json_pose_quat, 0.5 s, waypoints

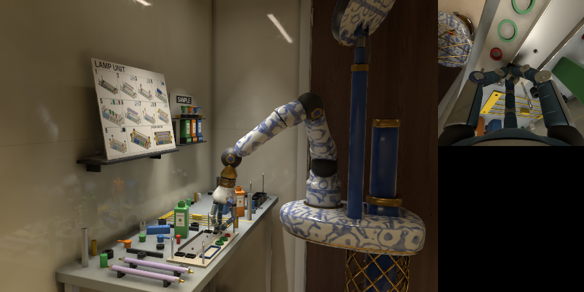R 393 338 38, 16 3 -99, 99 1 16, 6, tips 0 -11 146, 10 3 144, -10 3 144. Base. Camera -37 1479 430, 35 -93 -8, -93 -36 0
{"arm": {"position": [0.393, 0.338, 0.038], "rotation": [0.046, 0.700, 0.710, 0.067], "gripper": 0.006, "thumb": [0.000, -0.011, 0.146], "index": [0.010, 0.003, 0.144], "middle": [-0.010, 0.003, 0.144]}, "base": [0.000, 0.000, 0.000]}

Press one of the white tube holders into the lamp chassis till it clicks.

{"arm": {"position": [0.394, 0.339, 0.022], "rotation": [0.045, 0.700, 0.710, 0.066], "gripper": 0.012, "thumb": [0.000, 0.009, 0.134], "index": [-0.015, -0.009, 0.126], "middle": [0.015, -0.008, 0.127]}}
